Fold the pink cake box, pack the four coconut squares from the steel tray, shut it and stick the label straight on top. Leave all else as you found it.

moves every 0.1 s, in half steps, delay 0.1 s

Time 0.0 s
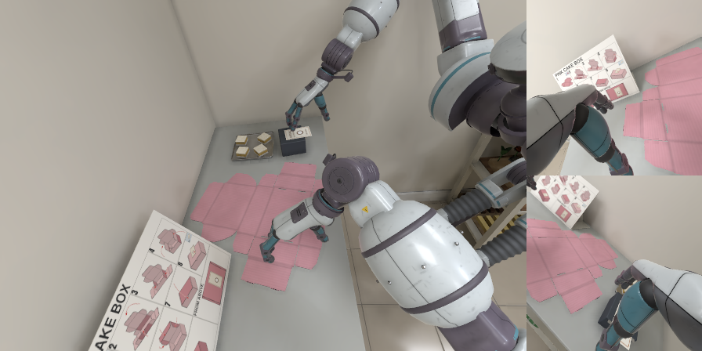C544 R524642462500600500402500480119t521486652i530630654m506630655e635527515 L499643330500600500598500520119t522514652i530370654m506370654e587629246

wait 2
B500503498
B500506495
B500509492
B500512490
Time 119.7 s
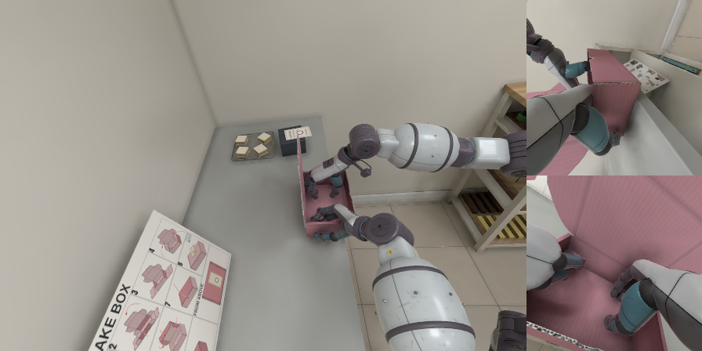C544 R528681402499600500401499515040t522528653i530588655m506588654e666644386 L516679361422562504494499400013t521456651i529422653m505422654e555628220

Lt501510502i501492501m500494500
Li501499501m500499500
Rt500493501 Li500502501
L501496503503498502500i500503500
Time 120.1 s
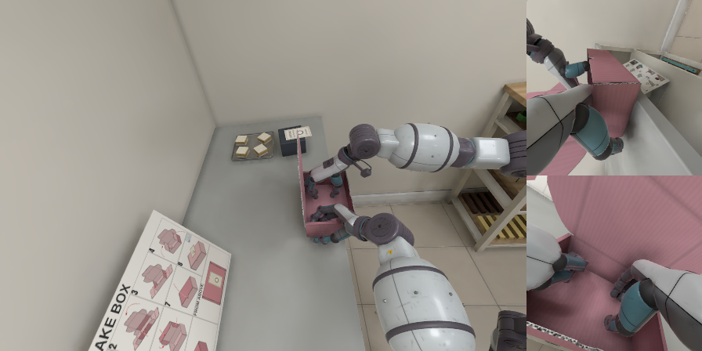C544 R528681402498600500401499515040t522528653i530588655m506588654e666644386 L516679361422562504494499400035t521469653i530412654m505414654e555628221

L506478502507494500500i500502500
L512460500507492493500t500503500i500498500m500497500
L513444501506492487500
L514442500507492485500
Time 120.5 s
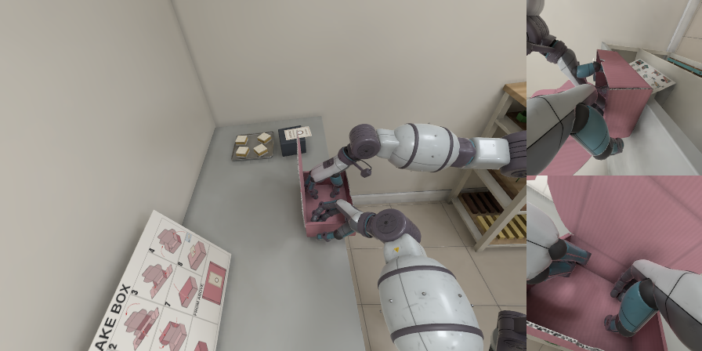C544 R528681402498600500401498515040t522528653i530588655m506589655e666644386 L518672360423564504498504400036t521470653i530413655m505413654e556629219

L515450495510490485500e494492494
Rt499493501 L513460491511486483500
L512470489514480483500
L511482486515476481500t500503500i500498500m500498500
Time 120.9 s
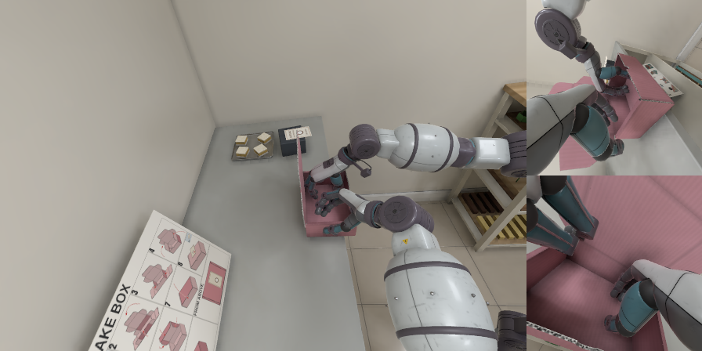C544 R528681402498600500401498515040t522528653i530588655m506589655e666644385 L522662359430571503506510401039t521472653i530412655m505412654e555627218

L512490482516476482500
L510490480516474482500
Rt499493502m500501500 L510492480517474480500
L509492482519474481500t500503500i500497500m500497500
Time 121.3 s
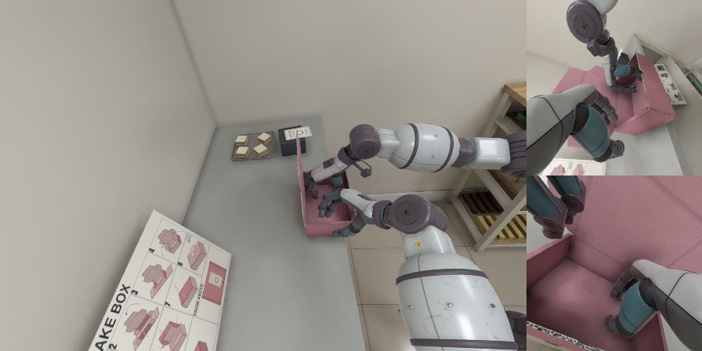C544 R528681402498600500401498515041t521528653i530588655m506589655e666644385 L525659354440580501526520406044t521474653i530410655m505410654e561632215

L510494480516474482500
L510492480516474482500
L510492480516474482500e529522492
Rm500501500 L510494480516474482500e529522492
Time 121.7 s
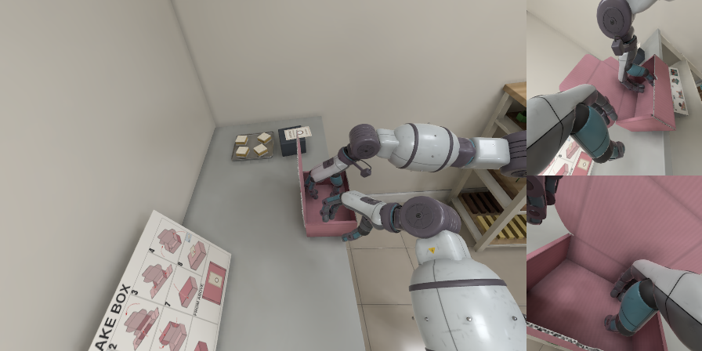C544 R528681402499600500401499515040t521528653i530588655m506589654e666644385 L529656348454589503549528418049t521477653i530407655m505407654e568638213

L506494480516474482500e530522498
Rm501500500 L501494484515472481500
L493496488512472482500
L487500491509470479500
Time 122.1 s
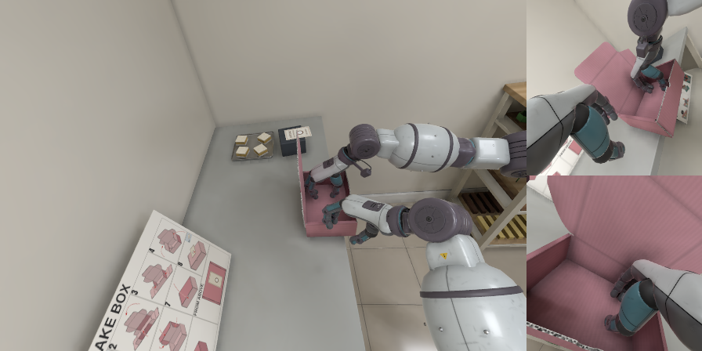C544 R528681402499600500401499515040t521528653i530588655m506589654e666644386 L531654344465593506566530431049t521477653i530407655m505407654e574643212

Rt500493501m500501500 L478502493506470480500
Rm499501500 L474504495505470482500
L471504498505468482500
L471504498503468481500e507508540
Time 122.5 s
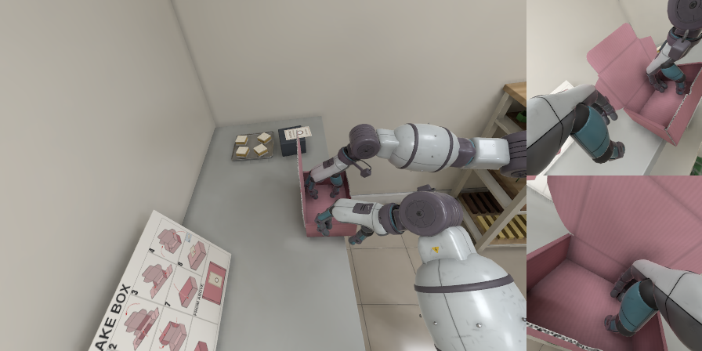C544 R528681402499600500401499515040t521528653i530588655m506588654e666644385 L529654342478597506584522450049t521477653i530407655m505407654e579647218

L471504498503470481500e503504540
L470504495503470481500e506506539
Rt500494502 L472506496504470479500e507506540
R504540500 L472504496504468479500
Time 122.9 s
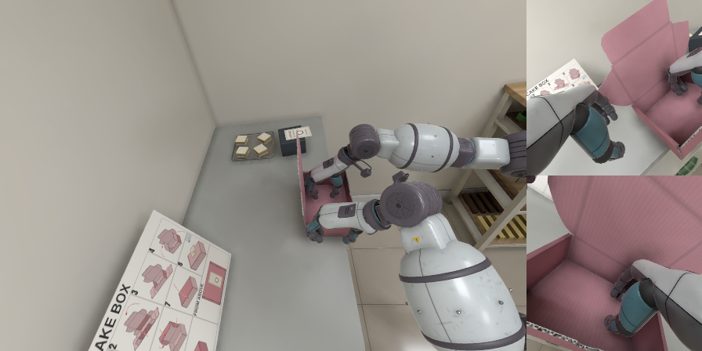C544 R528681402499600500401499515040t521528653i530588655m506588654e666644386 L523654340493600507596508475049t521477653i530407655m505407654e581648227

L472504496503468481500
Rt500494501 L478506498501476487500
hold
L493502503500498500500
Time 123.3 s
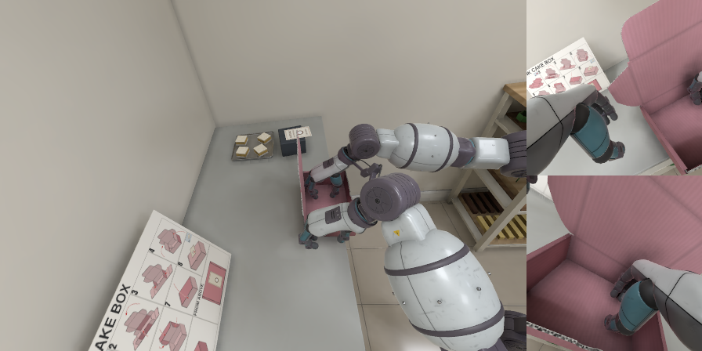C544 R528681402499600500401499515040t521528654i530588655m506588654e666644386 L519655339504599510600496494049t521477653i530407655m505407654e582649235

hold
hold
Rm500500501 L496504502498500499500
L491504503
L466504509500502496500
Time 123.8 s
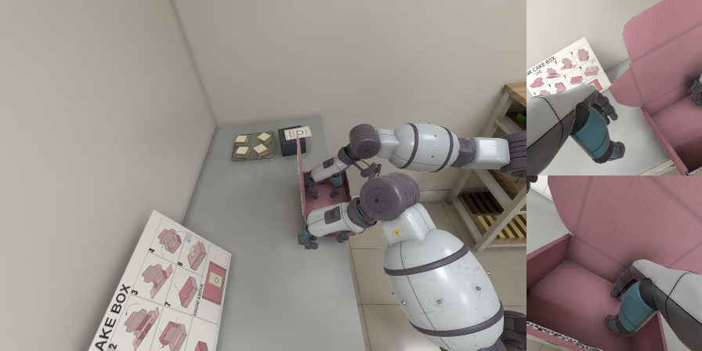C544 R528681402499600500401499515040t521528653i530588655m506589655e666644386 L519654338504599510600497495049t521477653i530407655m505407654e582649235

L441506514500504493500
Rm500500499 L439506525500502493500
L453506532502502494500e471480527
Rt500494501 L475508543504502498500e470480517
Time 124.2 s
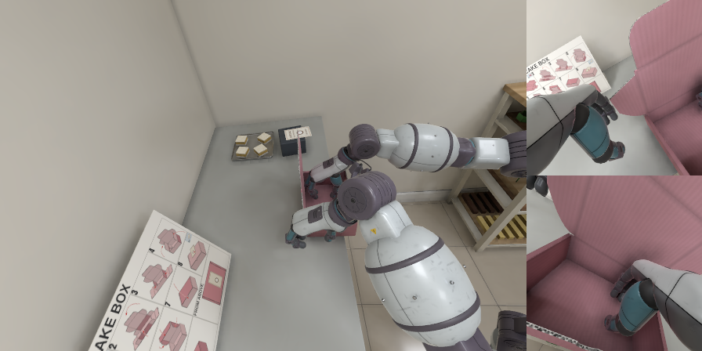C544 R528681402499600500401499515040t521528653i530588655m506588655e666644386 L509655341508599510599493493049t521477653i530407655m505407654e578646240

L493508548506500499500e472482510
L519508534506498502500e496498500
L538506515507500504500e518514488
L548508503507500504500e531522482
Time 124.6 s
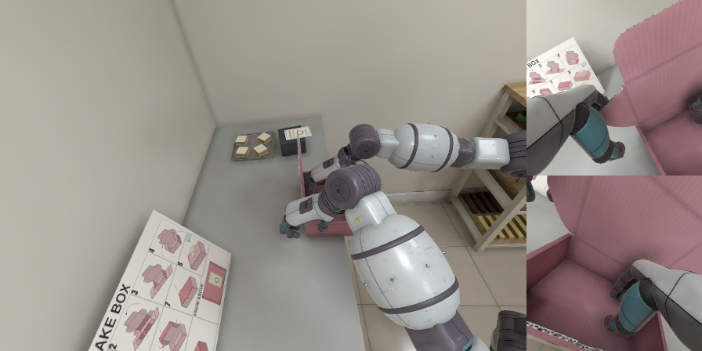C544 R528681402499600500401499515040t521528653i530588655m506588654e666644386 L507655349510599512599491492049t521477653i530407655m505407654e573643242

Rm501502500 L550506504506498506500e531522485
L549508520505498515500
L546510536504498527500
Rt500493501 L542508549505500532500i500504499
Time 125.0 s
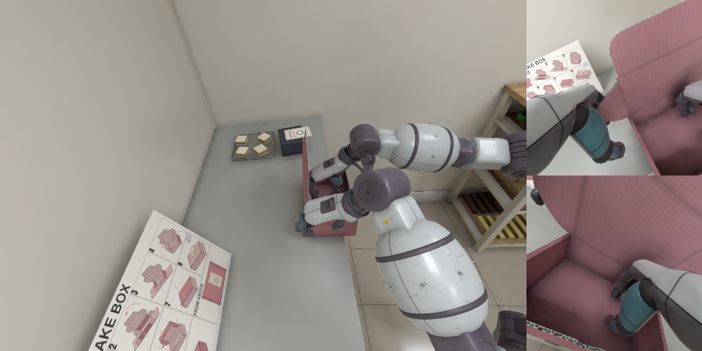C544 R528681402498600500401498515039t521528653i530588655m506587654e666644386 L519656350501598517600500493051t521477653i530404655m505407654e579647239

Rm500503501 L536506554507502533500i501505499
L525504554509506534500
L511504553509510534500e506502494
L497504548508514531500i501502500e493498488
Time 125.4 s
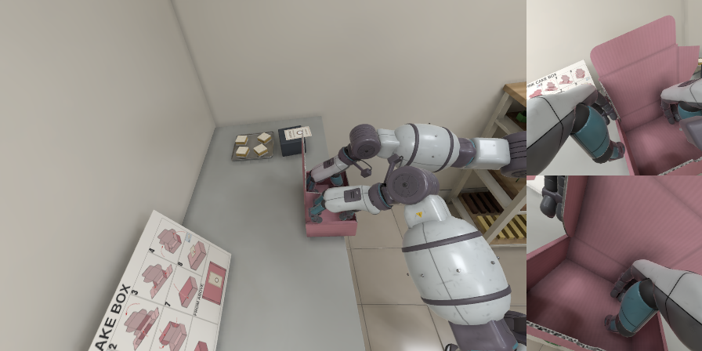C544 R528681402498600500401498516039t522528653i530588655m506588654e666644385 L526656359481596521598521494050t521477653i529406654m505407654e586651240

L485508542509516530500e494498484
L473512538510516528500e505504482
L463510536512518529500i500498500
L455512533513520528500i500497501
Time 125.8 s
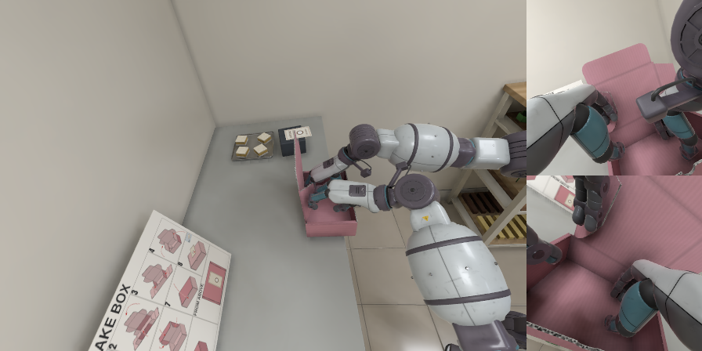C544 R528681402498600500401498515041t521528653i530588655m506589655e666644385 L523656369459586532587547486048t521477653i530410654m505407654e585650237

Rt500494502 L457512527511520524500
Rm499500500 L497500505505514508500m501498501
L545486486498510492500i500499500m501497501e501502469
Rt500495501m500499499 L572480477495506482500e507504471
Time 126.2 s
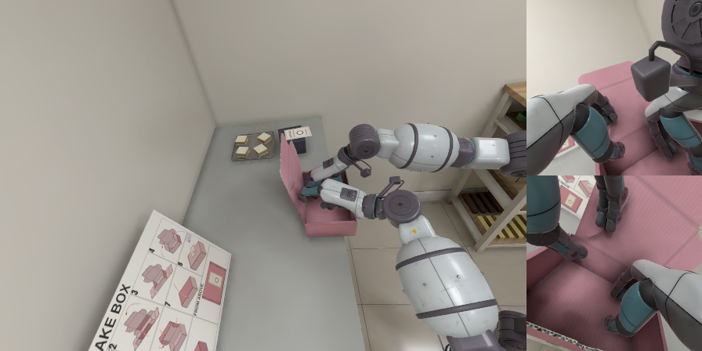C544 R528681402499600500401499515041t521527653i530588655m506590655e666644386 L518656374451576542577560479049t521477653i530407655m506408654e583649233

R504536500t500493501i500503500m500501500 L572482477492506483500t500499500i500502499m500500501e506504480
R503512502502502504500t500489501i500505500m500504500 L546496492482510491500t501497500m500501500e488494492
R502482504501504506500t500492501i500501500m500501500 L516510505472516496500t501493499i500506499m500503499e465480506
R502448508502502508500i500498500 L500510514469518499500t501488498i500508499m500505498e453470515
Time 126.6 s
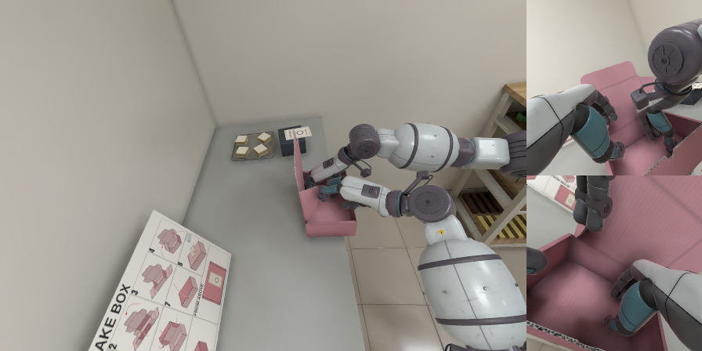C544 R528681402499600500401499516042t521528653i530591655m505590655e666644386 L532653370461583539581552471048t521476653i530409654m506407655e583650228

R506422513501500510500t500501500i500499500m500499500 L503510514469520499500t501486498i500509499m500506499
R518426521500498514500t500504499 L508516510469520499500t501482496i500512498m500507498
R524432537499496516500t500503499i500503500m500502500 L508520510469518499500t499507502i500495501m500499501
R529444559498494511500t500501499i500503500m500503500 L502526511468518498500i500492502
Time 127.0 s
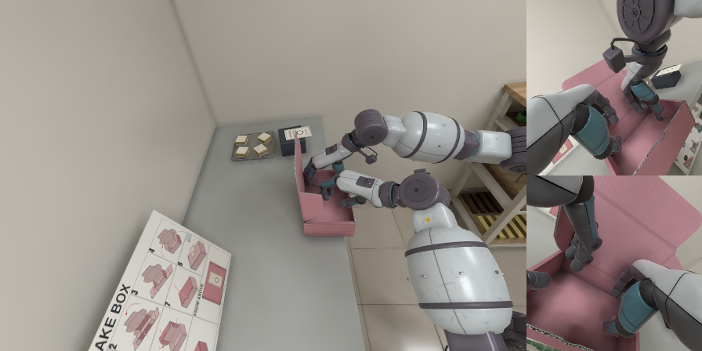C544 R529666405491600501402491516048t521522654i530590655m505591655e669642389 L533654372465590525574543449024t523461651i530419653m506414653e573644232

R529458576495492504500 L497532515469520497500m500497502
R526476588493490493500 L487544516471520493500t500508501i500494501m500496501
R520488594490492482500 L483554515472520492500t500502500i500499500m500499500e466470523
R500492588491494480500 L479562515473520490500t500504500i500497500m500497500e468470524
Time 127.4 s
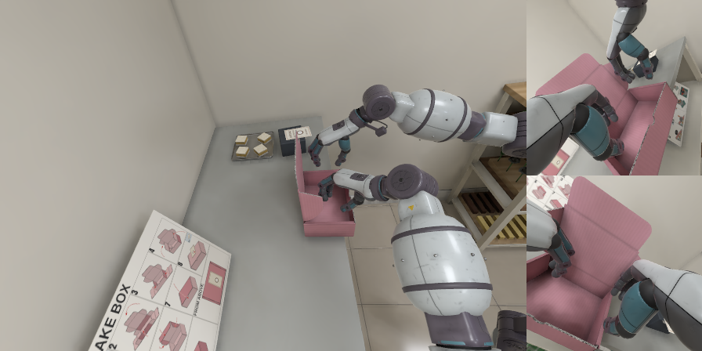C544 R534656418486599499402487512050t521523653i530593655m505593655e674636399 L533659374467594510567531433040t521472653i530412655m506411655e566638238

R476498577492494483500 L475566513473520490500t500506500i500494500m500494500e473472528
R448506562491496487500 L475572513473520490500t500508500i500492500m500492500e477476533
R433506549492498490500 L474564514476518489500
R454508527 L485542509485512493500
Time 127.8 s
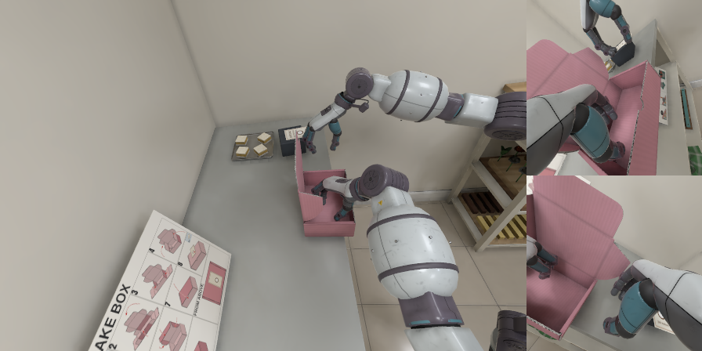C544 R531654437500600491400501507050t521523653i530593655m505593655e661625407 L527674377474596493556509418054t521479653i530405655m506404655e559631244

R484504506
L504502498501500498500
hold
L501502498
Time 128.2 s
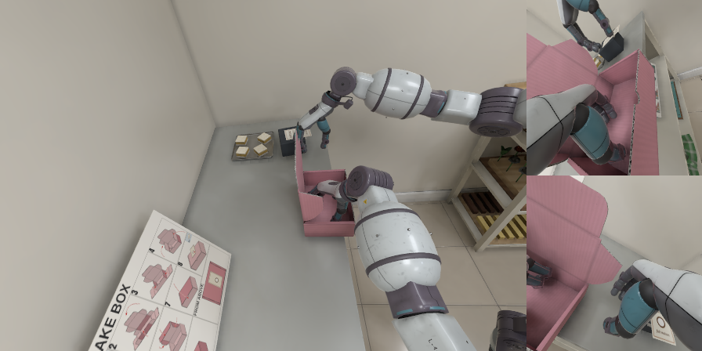C544 R525654441503599489400503506050t521523653i530593655m505593655e652621407 L525679378476596488552502414059t521482653i530402655m506402655e558630248

hold
R497508501 L498508499
R500508500 L500508500
R501508498 L501508498
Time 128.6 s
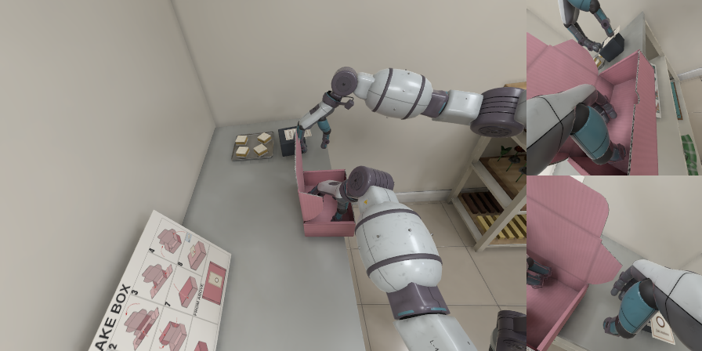C544 R525654441502599490400503506050t521523653i530593655m505593655e653621407 L525679378477596488552502414059t521482653i530402655m506402655e558630247

hold
R500504500
hold
hold
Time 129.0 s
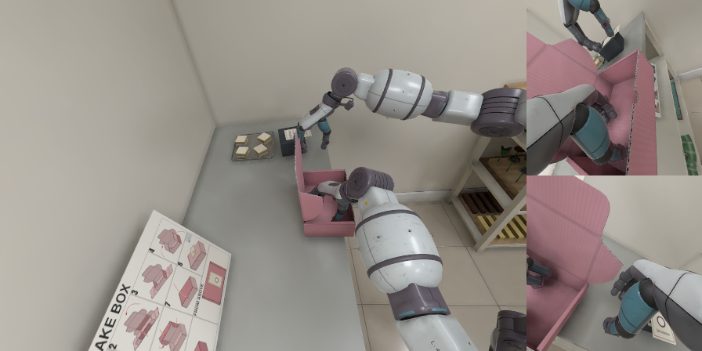C544 R525655441502599490400503506050t521523653i530593655m505593655e653621407 L525680378477596488552502414059t521482653i530402655m506402655e558630247

R486504500499502497500 L500508500
R465502499499502494500 L498518499498502499500
R451500499500502493500 L497526498498504499500
R447502501500502493500 L495532497500504500500
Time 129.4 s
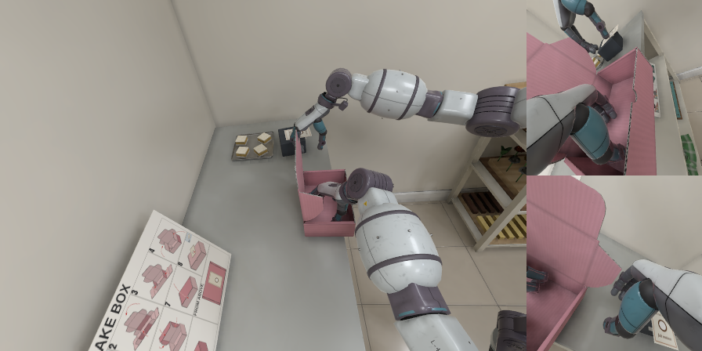C544 R522655441504599489400505507050t521523653i530593655m505593655e648620407 L525681378477596488551502414059t521482653i530402655m506402655e558630247

R459506490 L496534495
R477508476498502499500 L497534493i501497501
R491508466497500501500
R494504465497500501500 Li501496501
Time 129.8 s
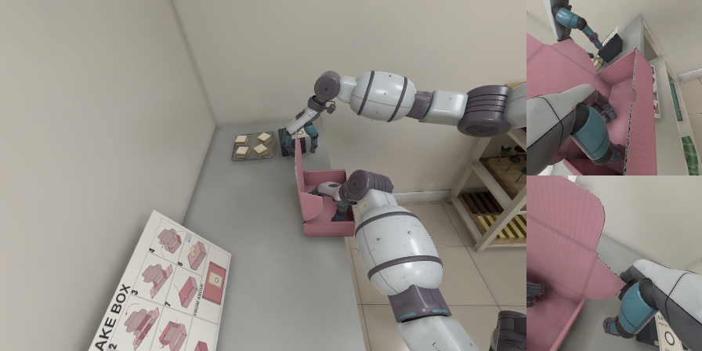C544 R514656436507599487401508508050t521523653i530593655m505593655e639616404 L525681379476597490550503413059t520482653i529404654m506402655e559630247

R506502473496500502500 Lt502501501i502496501
R527502484495500504500 L494534494
R544500495495500504500 Li502496501
R549502498495502504500 Li502495501
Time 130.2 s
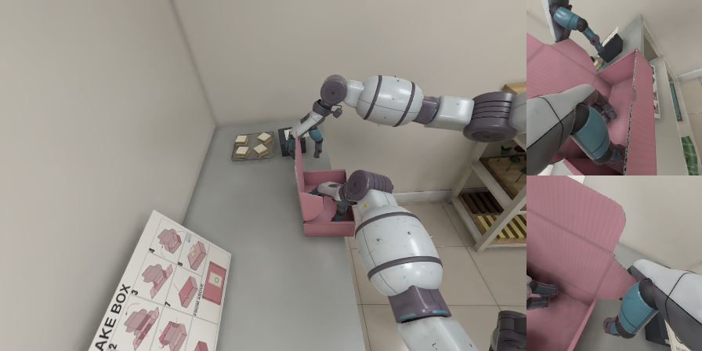C544 R518656431505599485401507508050t521523653i530593655m505593655e644621403 L525681378476597490550503413058t520481653i529404654m506402655e559630247

R544504488495502511500
R538506470496504524500 Lt503502500i503494501
R534506458498504529500i500495500
R530504450498504532500i501494499 Li503493501
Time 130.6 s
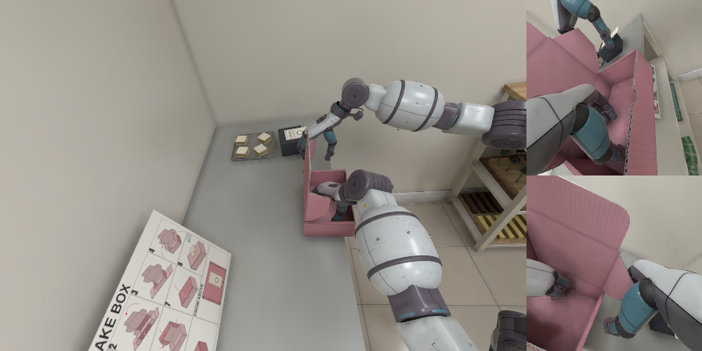C544 R528657426492598483401494511052t521523653i529597655m505593655e659629402 L525681379476597490550503413059t521482653i529404654m506402655e559630247

R517500447500504533500
R507500445502504534500i501494499 Li503493501
R493500448503504533500i501496500 Li503492501
R484502451503504533500
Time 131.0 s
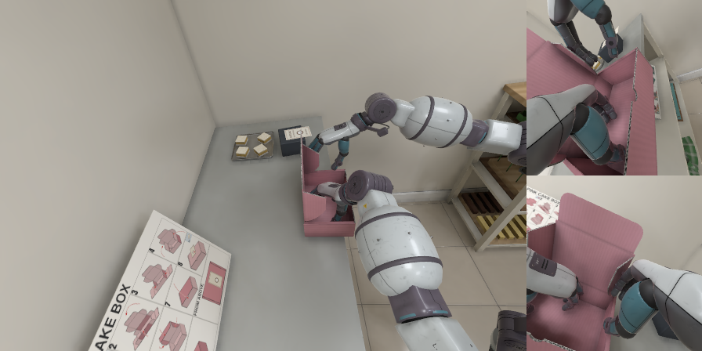C544 R531657415468594486406470514049t521523653i529591654m505593655e677641393 L525681378476597490550503413059t521482653i530404654m506402655e559630247

R472504456505504532500i501500500
R462510463507506533500i501502500 Lt502503501i502491501
R448510469507506533500i501503501
R441510474508506531500i501504501
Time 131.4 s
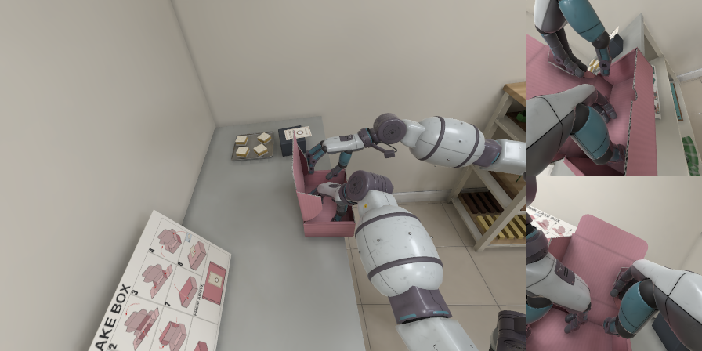C544 R525657406446584491416448516048t521523653i530589654m505593655e682650380 L525681378476597490550503413058t521481653i530403655m506402655e559630247

R471494479510504525500t500497500i500506501m500503500e501518462
R525470483511502516500t500500501i499502500m501501500e540514476 Li502491501
R550444489512500510500t500497500i499504500m501505500e554508487 Li502490501
R544430495511500509500t500501500i499500500m501503500e538504496 Lt502504501
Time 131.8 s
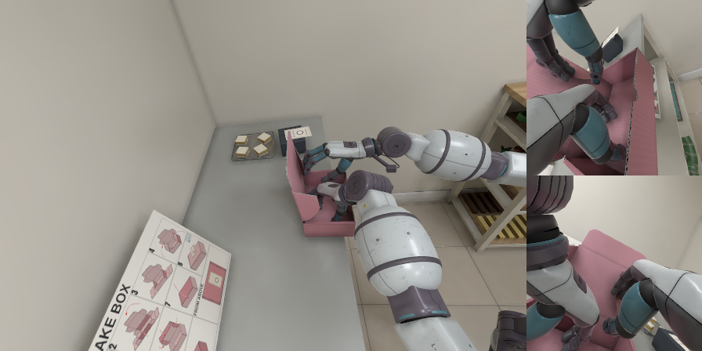C544 R522653402434575498426435514052t521521653i530594655m506594654e684654372 L525681378476597490550503413059t522482653i530404655m506402655e558630247

R518420502510500511500t500497500i500503500m500506500e514500504 Li502489501
R493414507510500511500t500494500i500506500m500508500e491496511 Li502489500
R469408511510500514500t500492500i500508500m500508500e466492516 Lt502505500
R455416514506500516500m500504500e453490515 Lt502506500
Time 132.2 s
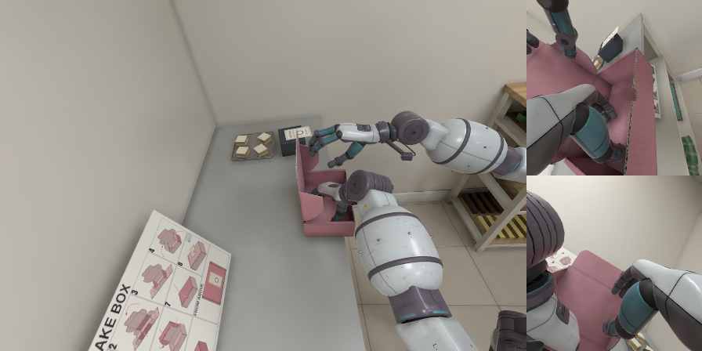C544 R528635401428569504431428509060t521519653i530597655m506600654e688654372 L525681378476597489550503413058t522481654i530403655m506402655e558630247

R439436513505500515500 Li501491500
R426454512503500514500m500499500
R415482510502500511500
R408504510502500508500 Li501492501
